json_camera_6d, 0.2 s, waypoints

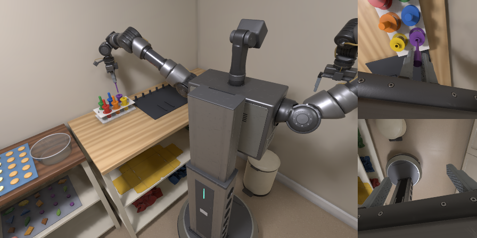R 717 -127 912, 7 81 59, 77 33 -54, 110. L -437 -265 1312, 7 81 59, -21 -56 80, 15. Base. Camera 754, -7 -81 -59
{"right": {"position": [0.717, -0.127, 0.912], "rotation": [0.629, -0.492, 0.602, 0.774, 0.331, -0.540], "gripper": 0.110}, "left": {"position": [-0.437, -0.265, 1.312], "rotation": [-0.976, 0.176, -0.128, -0.206, -0.563, 0.800], "gripper": 0.015}, "base": [0.000, 0.000, 0.000]}

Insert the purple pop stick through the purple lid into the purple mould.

{"right": {"position": [0.717, -0.127, 0.911], "rotation": [0.629, -0.492, 0.602, 0.774, 0.331, -0.539], "gripper": 0.110}, "left": {"position": [-0.437, -0.264, 1.312], "rotation": [-0.976, 0.178, -0.128, -0.208, -0.563, 0.800], "gripper": 0.009}, "base": [0.000, 0.000, 0.000]}
